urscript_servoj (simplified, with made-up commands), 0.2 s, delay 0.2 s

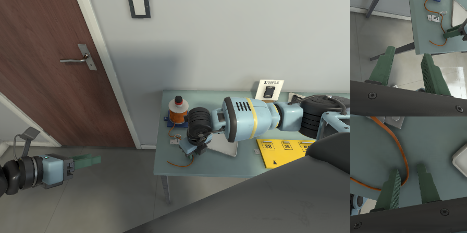R joints 84 44 -88 111 -118 80 56, 418 -191 747, 1 0 -100, 23 -97 0, 26. L joints 61 57 -50 126 73 -50 -158, 445 137 895, 30 -68 -66, -60 -68 43, 40. Torso joints 421. Base. Head -20 50. Camera 178 -26 1323, 60 -22 -77, -35 -94 0
right: servoj([1.4703, 0.7697, -1.5296, 1.9359, -2.0604, 1.3983, 0.9716])
right: rq_move(195)
left: servoj([1.0579, 1.0017, -0.8646, 2.1975, 1.2734, -0.8796, -2.7531])
left: rq_move(163)
set_torso([0.421])
set_base([0.000, 0.000, 0.0000])
set_head([-0.3523, 0.8802])

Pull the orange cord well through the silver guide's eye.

right: servoj([1.5304, 0.8481, -1.5030, 2.0587, -2.0430, 1.4242, 1.0017])
right: rq_move(163)
left: servoj([1.0564, 1.0011, -0.8657, 2.1973, 1.2714, -0.8789, -2.7526])
set_base([0.000, 0.000, 0.0002])
